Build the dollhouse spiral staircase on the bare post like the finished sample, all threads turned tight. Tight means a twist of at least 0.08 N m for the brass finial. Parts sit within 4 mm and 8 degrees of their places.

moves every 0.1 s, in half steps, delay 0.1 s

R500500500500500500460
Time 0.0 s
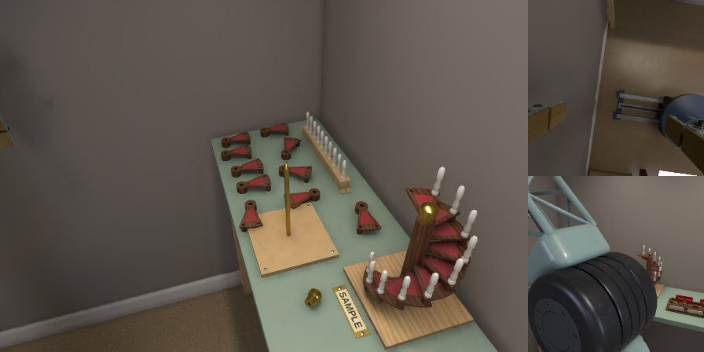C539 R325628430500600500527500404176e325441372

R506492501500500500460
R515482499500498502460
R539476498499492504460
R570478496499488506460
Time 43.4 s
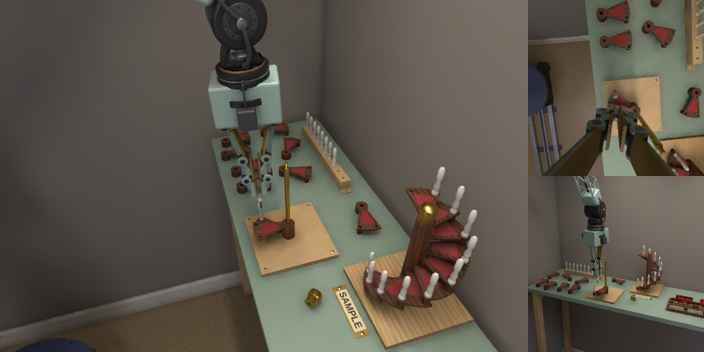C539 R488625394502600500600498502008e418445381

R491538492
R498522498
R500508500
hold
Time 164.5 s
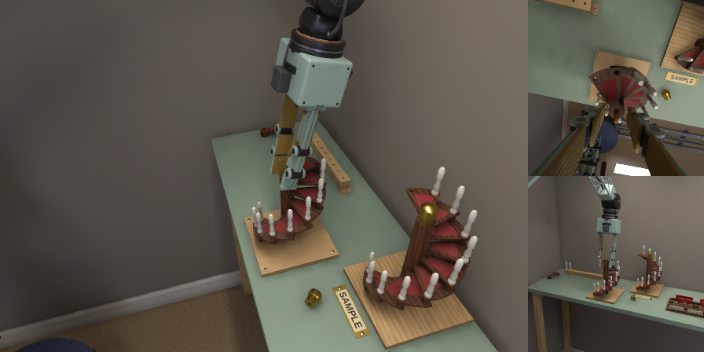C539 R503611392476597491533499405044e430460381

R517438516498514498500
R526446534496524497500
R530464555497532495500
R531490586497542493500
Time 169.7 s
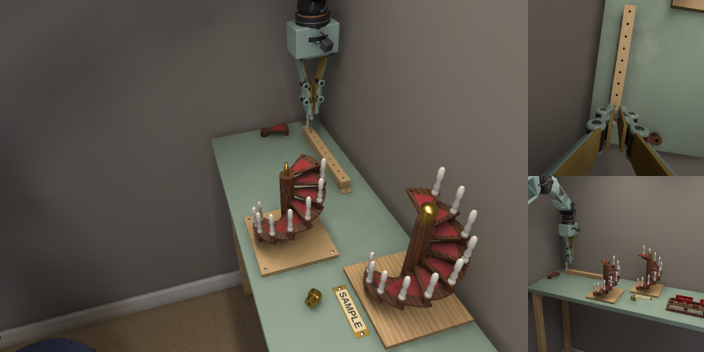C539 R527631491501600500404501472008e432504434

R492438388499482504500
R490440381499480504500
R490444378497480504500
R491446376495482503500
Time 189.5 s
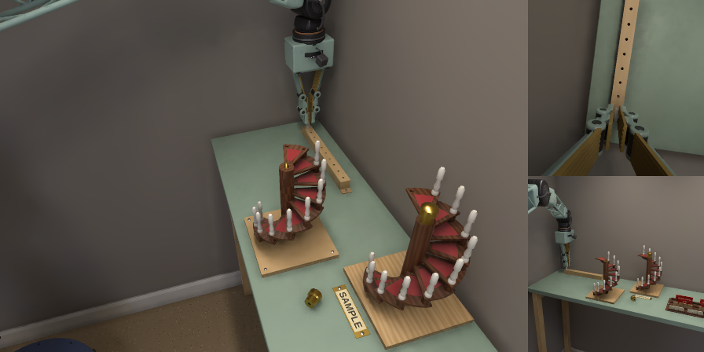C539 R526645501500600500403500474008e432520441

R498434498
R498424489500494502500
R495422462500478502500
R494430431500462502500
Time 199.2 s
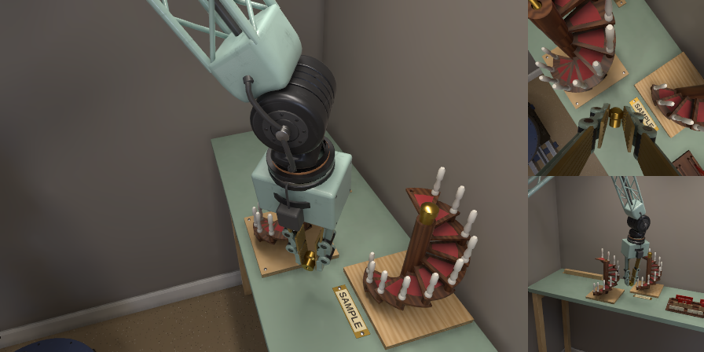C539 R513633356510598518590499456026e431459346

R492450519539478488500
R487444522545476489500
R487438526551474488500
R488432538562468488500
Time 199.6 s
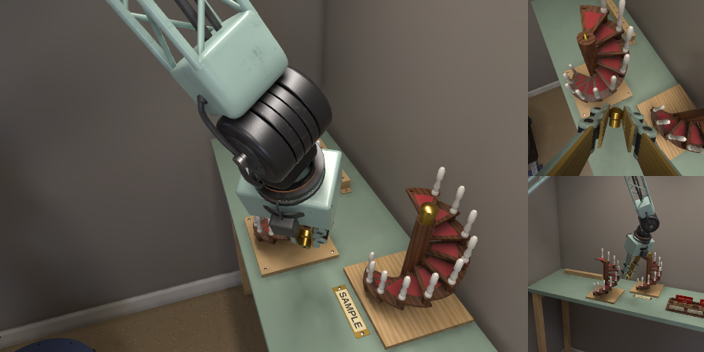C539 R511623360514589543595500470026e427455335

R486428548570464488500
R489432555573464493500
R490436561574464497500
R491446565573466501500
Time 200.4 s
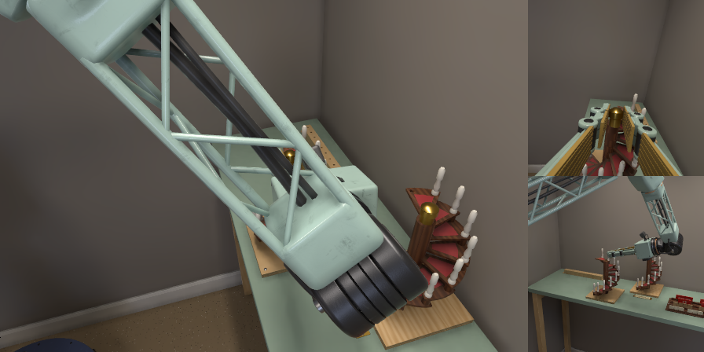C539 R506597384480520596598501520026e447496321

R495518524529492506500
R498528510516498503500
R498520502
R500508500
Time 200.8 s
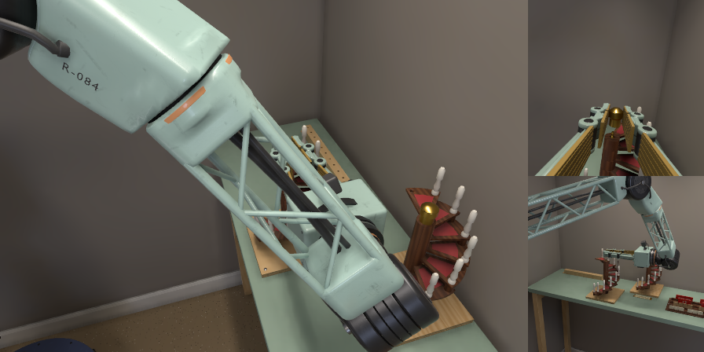C539 R505601389473502596596500527026e452510323

hold
hold
R500506502
R500512502
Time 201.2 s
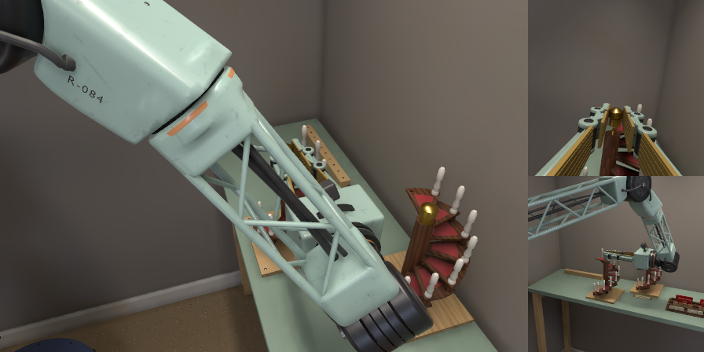C539 R505601389474502597597500526026e452510323

R500516502
R500514500
hold
hold
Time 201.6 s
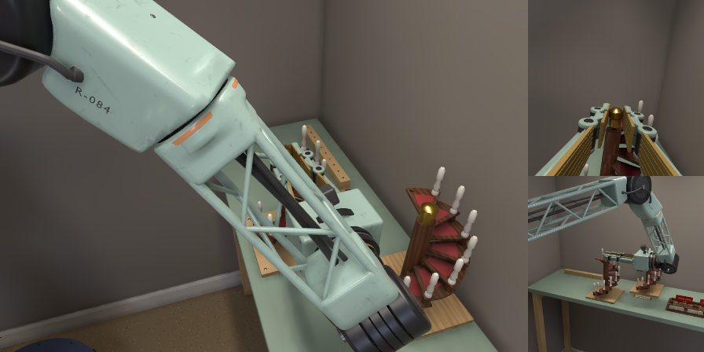C539 R505604389474502596596500526026e452512323

hold
hold
hold
R500504500
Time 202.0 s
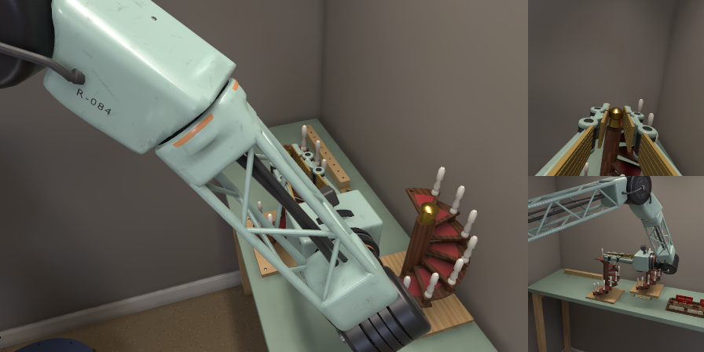C539 R505604389474502596596500526026e452512323

R500510500
hold
hold
R500504500498500500512
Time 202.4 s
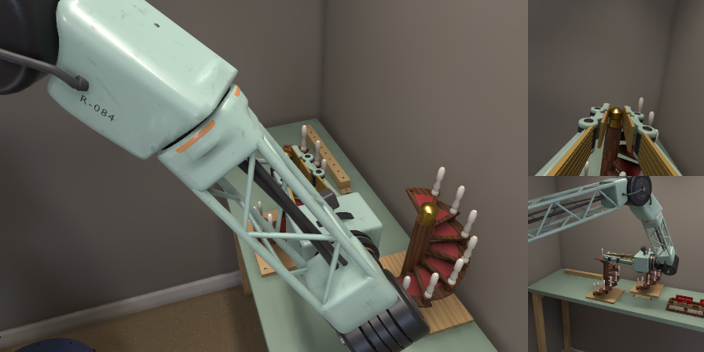C539 R505605389474502596596500526026e453514323

hold
hold
hold
R500498500
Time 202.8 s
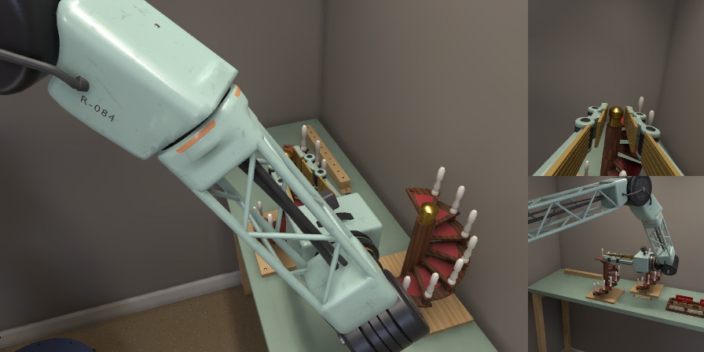C539 R505606389474502596596500526038e453514323

R502498500491498496500
R502496500477496493500
R499492504456490487500
R499492504439484479500
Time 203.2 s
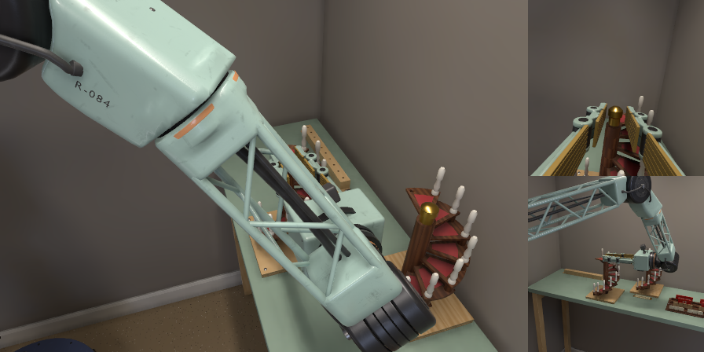C539 R505605389473509596596500528038e452509323

R501490504432476474500
R501492504430472471500
R501494504433466468500
R499492506436462464500
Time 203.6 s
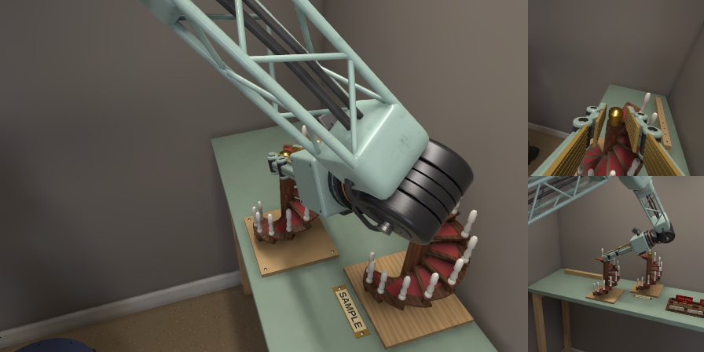C539 R505604390465552578591499541038e445485335

R501494506440458463500
R500494508445452460500
R498496508452448457500
R497496505458446457500
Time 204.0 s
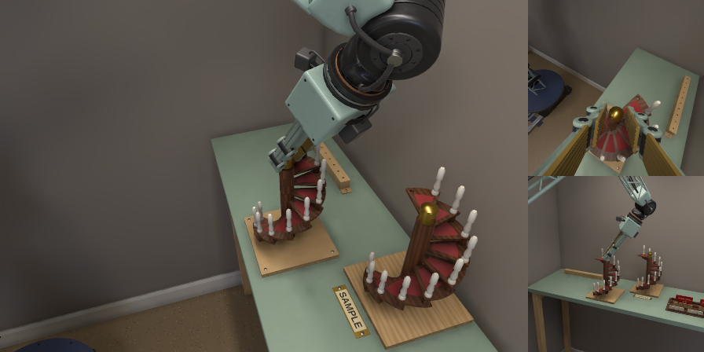C539 R505603391466585541575499566038e436466355

R495496505464442456500
R497496505472438458500
R495496503479436461500
R496500501486438469500
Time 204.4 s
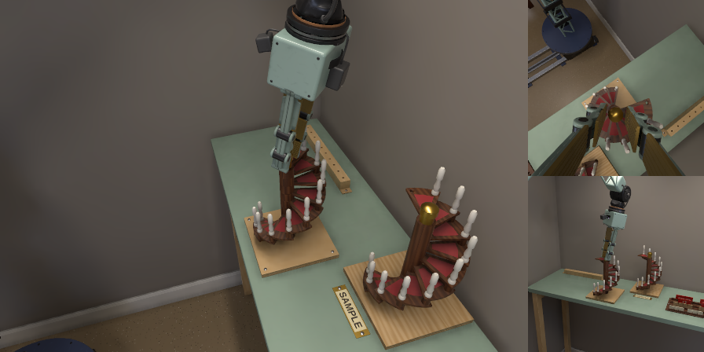C539 R505602392484598509542498591038e423450371

R496500501492450480500
R500500500496464489483
R500500500497482495500
hold
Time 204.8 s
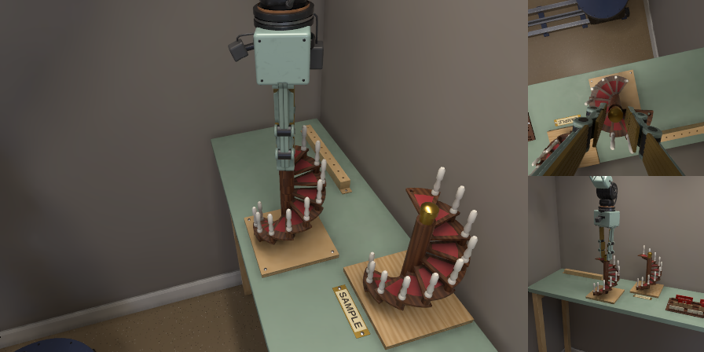C539 R504602392499600500507500600038e416442376

R500500500500500500500
R500500500
hold
R500500502500506500494
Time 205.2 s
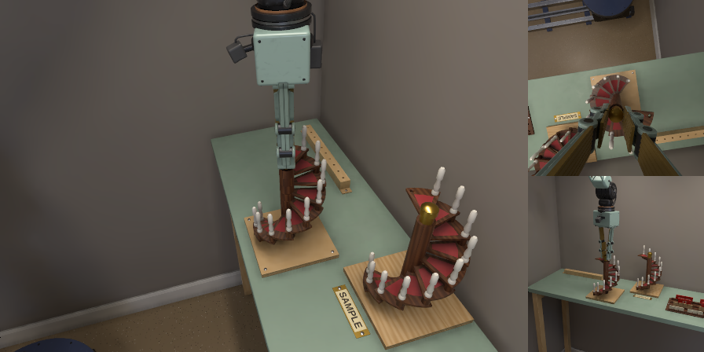C539 R504602392500600500504500600027e415442376

R500500502500534500500
R500500500500566500500
R500500500500582500500
R500500500500586500500
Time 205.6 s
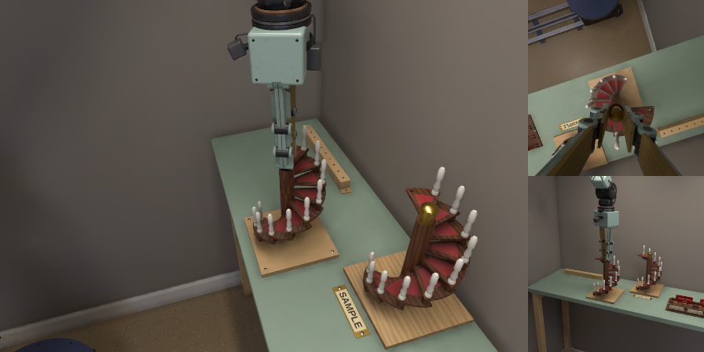C539 R504602392500600500527500596027e415442376

R500500502500584500500
R500500502500584500500
R500500502500584500500
R500500500500584500500
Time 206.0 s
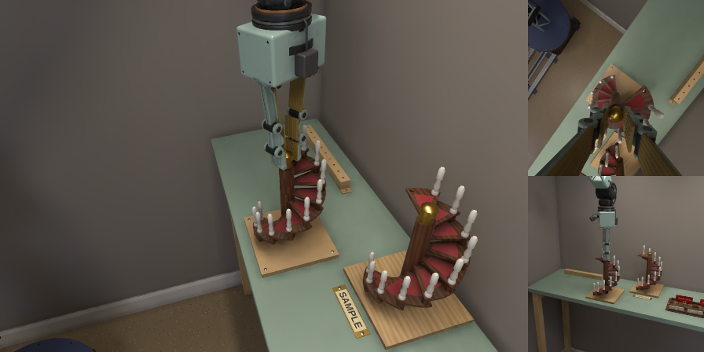C539 R504602392500600500578500562027e415442376

R500500500500584500500
R500500502500584500500
R500500502500584500500
R500500502500584500500
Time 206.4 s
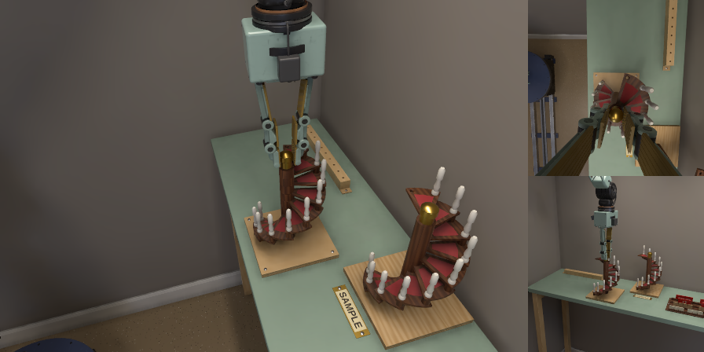C539 R504602392500600500600500505027e415442376

R500500502500584498500
R500500502500584498500
R500500500500584500500
R502500500500584500500
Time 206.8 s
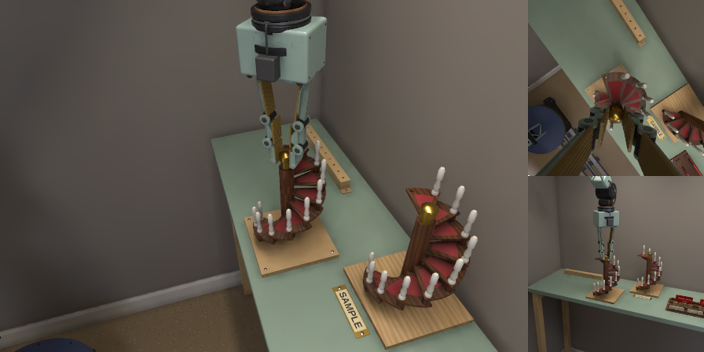C539 R504602392500600500580499440027e415442376

R502500502500584500500
R500500502500584498500
R500500502500584498500
R500500500500584498500
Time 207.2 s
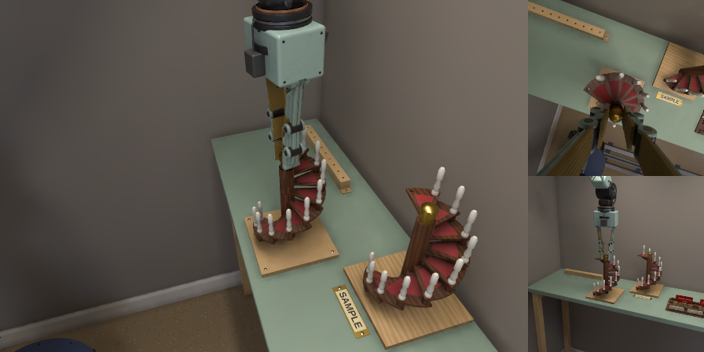C539 R504602392500600499538499407027e415442376

R502500500502584500500
R502500500502584500500
R502500502500584500500
R500498502500584498500
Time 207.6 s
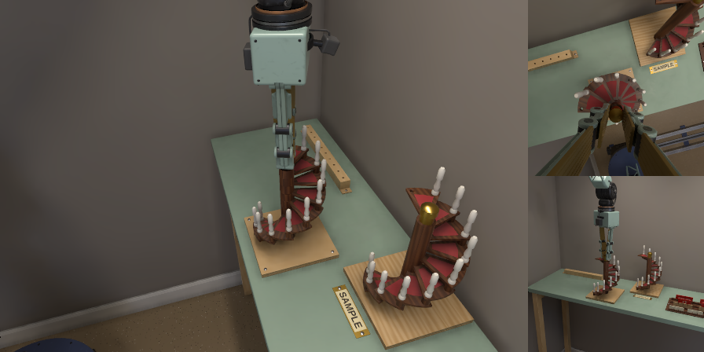C539 R504602392500600500477500403027e415442376

R500498502500584498500
R500498500500584500500
R502498500502584500500
R500498500502584500500
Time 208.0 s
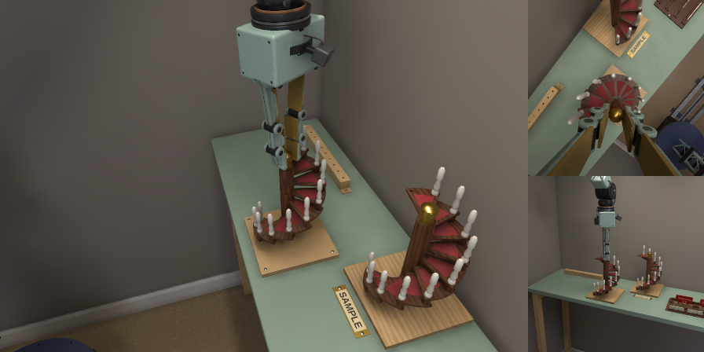C539 R504602392500600499420499440027e415442376

R500498500500584498500
R500498502500584500500
R500498502500584500500
R500498500500584500500
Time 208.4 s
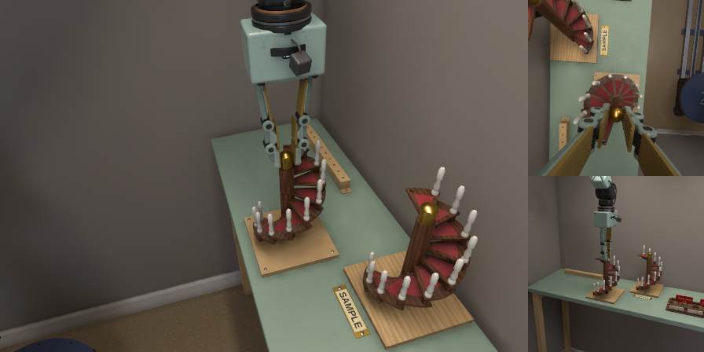C539 R504602392500600500400500497027e415442376

R500498500500584498500
R500498500500584500500
R500498502500584498500
R500498502500584498500
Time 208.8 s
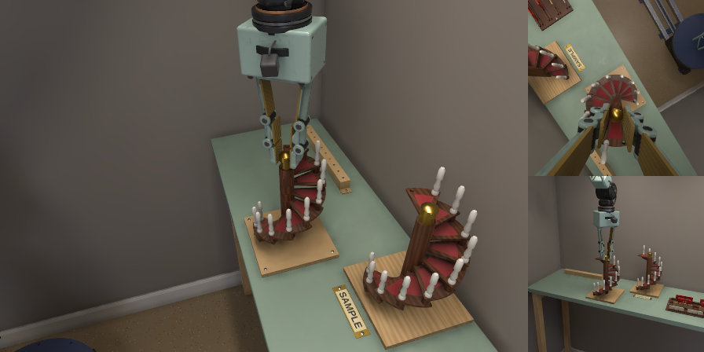C539 R504602392500600500413500549027e416442376

R500498500500584500500
R500498500500574500500
R500498500500542500500
R500498502500514498500
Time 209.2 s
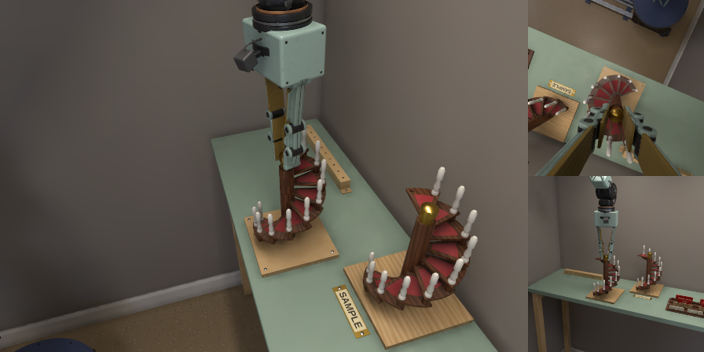C539 R504602392500600499459500591027e415442376

hold
hold
R500498500500500500511
hold
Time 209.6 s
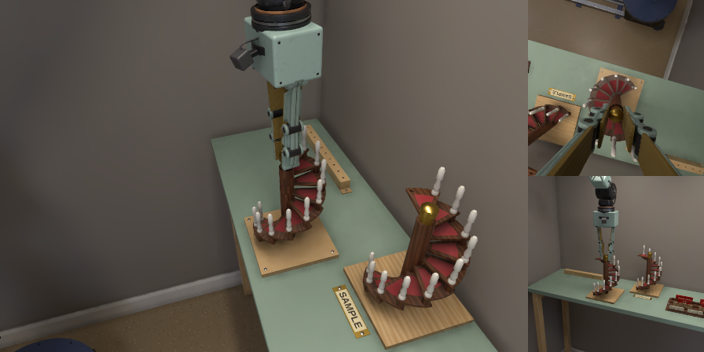C539 R504602392500600500461501592027e415442376

hold
hold
R500502500500490500500
R500500500500460500500
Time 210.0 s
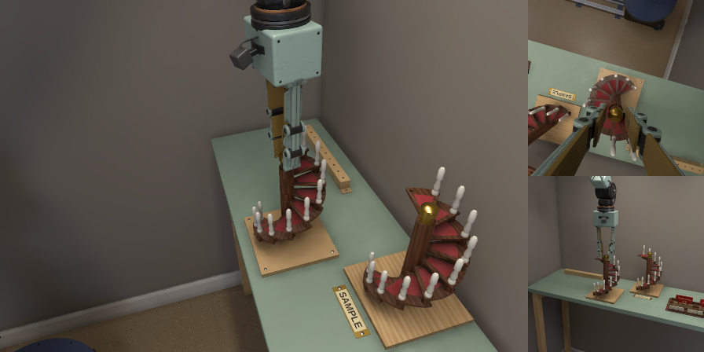C539 R504602392500600500461501592038e415441376

R500500500500430502500
R500500500500418502500
R500502500500418500500
R500500500502418500500
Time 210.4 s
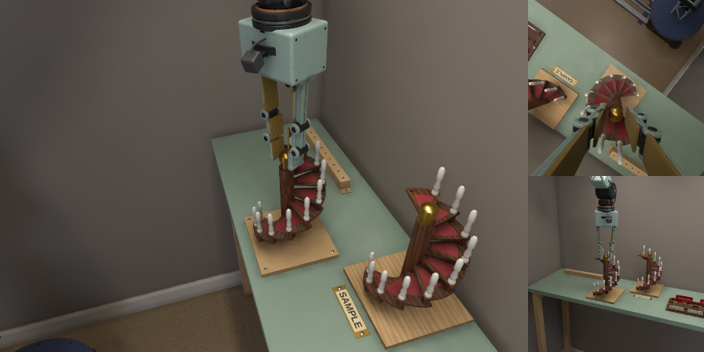C539 R504602392500600499427500568038e415442376

R500498500500418500500
R502500500500418500500
R500500500500418500500
R500500498500418500500
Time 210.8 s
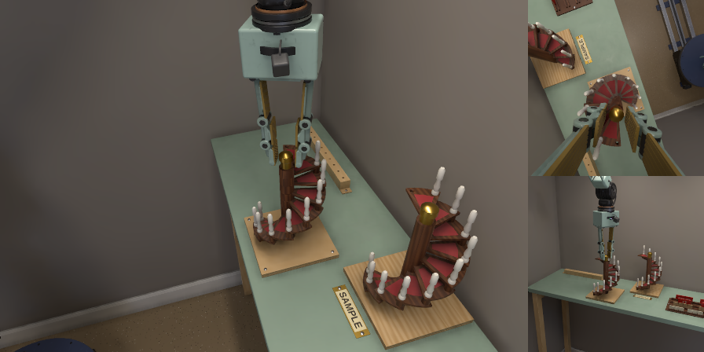C539 R504602392500600500401500515038e415442376

R500500500500418500500
R500500502500418500500
R500500500500418500500
R500500500500418500500
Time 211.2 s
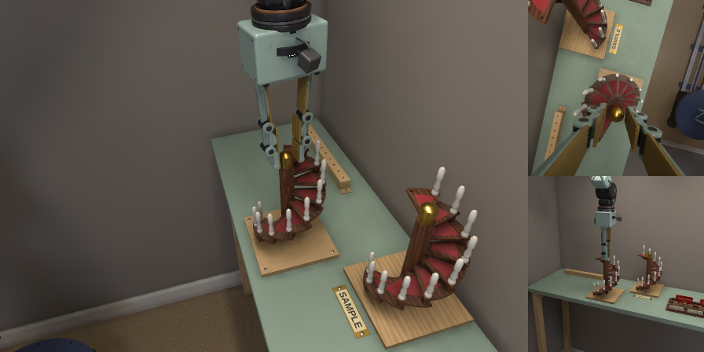C539 R504602392500600500414500449038e415442376

R500500500500418500500
R500500500500418500500
R500500500500418502500
R500500500500418502500
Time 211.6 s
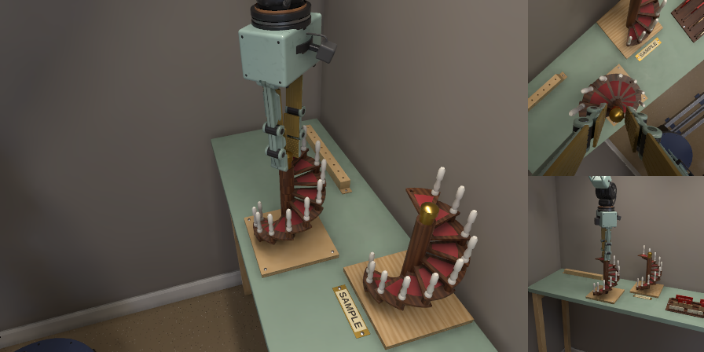C539 R504602392500600500458500409038e415442376

R500500500500418500500
R498500500500418500500
R498500500500418500500
R500500500500418500500
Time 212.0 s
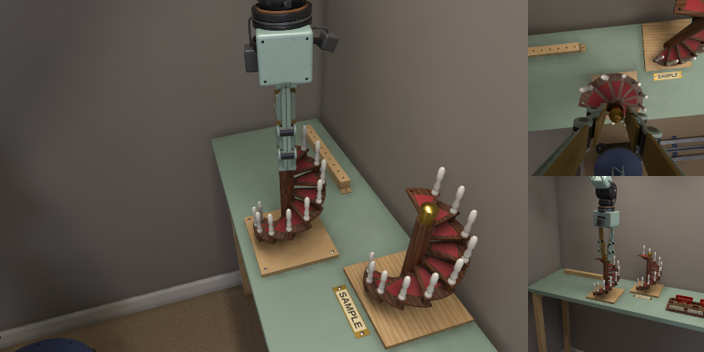C539 R504602392500600500509500400038e415442376

R500500500500418500500
R500500500500420500500
R500500500500420500500
R500500500500418500500
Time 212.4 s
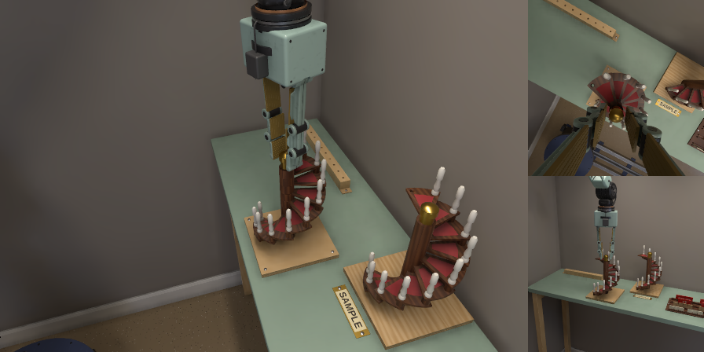C539 R504602392500600500564500423038e415442376

R500500500500418500500
R500500500500418500500
R500500500500418500500
R500500500500418500500
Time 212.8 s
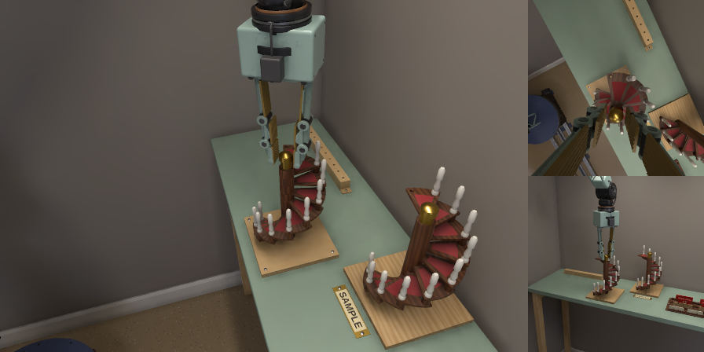C539 R504602392500600500596500473038e415442376

R500500500500418500500
R500500500500418500500
R500500500500418500500
R500500500500418500500
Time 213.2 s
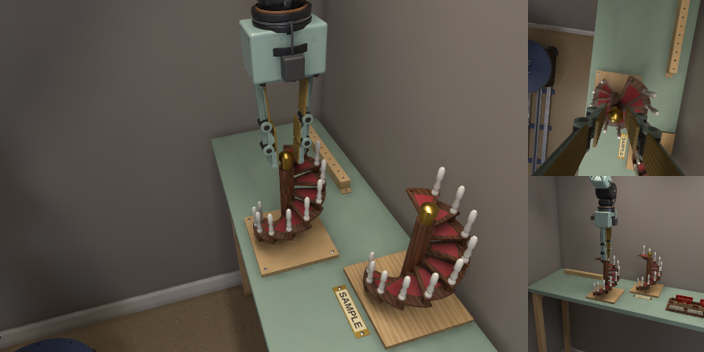C539 R504602392500600500595500532038e415442376

R502500500500418500500
R500500500500426500500
R500500500500456500500
R500500500500484500500
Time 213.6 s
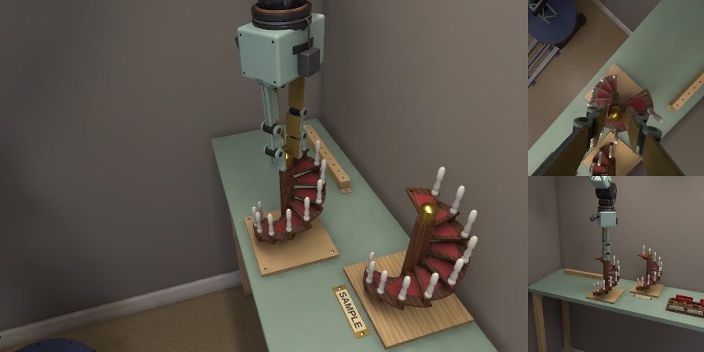C539 R504602392500600500557500582038e415442376

hold
R500500500500502500484
hold
R500500500500500500500
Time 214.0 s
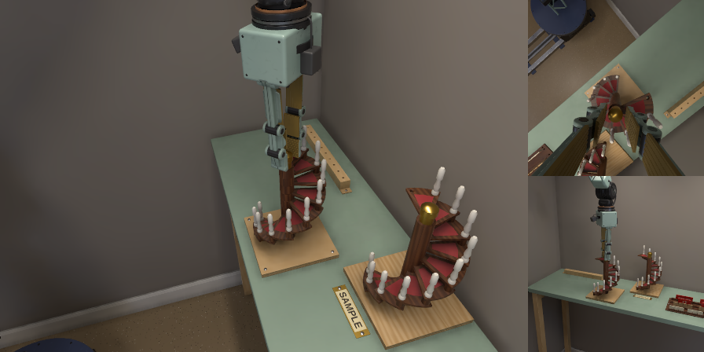C539 R504602392500600500555500583038e415442376

hold
hold
hold
R502500500500508500494
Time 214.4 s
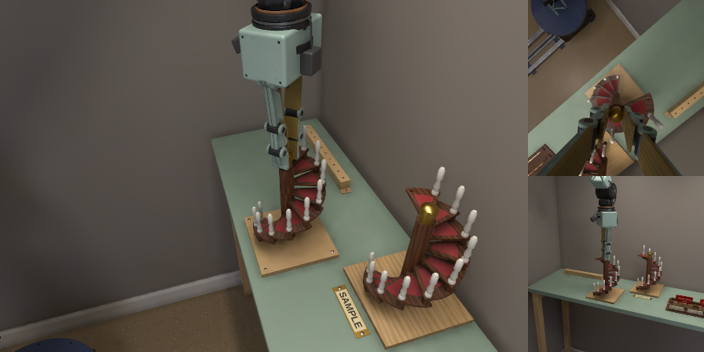C539 R504602392500600500555500583027e415442376

R502500500500538500500
R502500500500566500500
R500500500500580500500
R500500500500582500500
